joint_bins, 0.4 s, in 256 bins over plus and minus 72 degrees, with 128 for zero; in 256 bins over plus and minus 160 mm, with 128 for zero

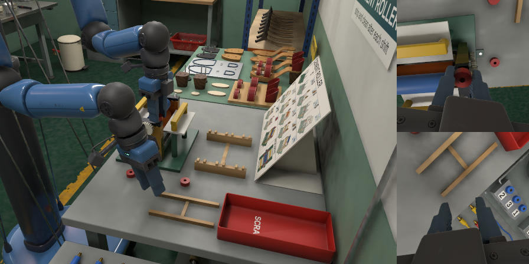R joints 7 4 98 2 -85 -67, 521 -260 953, 29 0 -96, 83 -50 25, 39. L joints -34 17 93 0 -110 17, 456 -35 1011, 0 0 -100, -28 -96 0, 26. Torso joints 834. Base. Camera 744 -787 1467, -18 82 -54, 97 24 3

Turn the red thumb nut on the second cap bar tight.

128 128 128 128 128 128 105 128 128 128 128 128 128 112 128 128 128 128
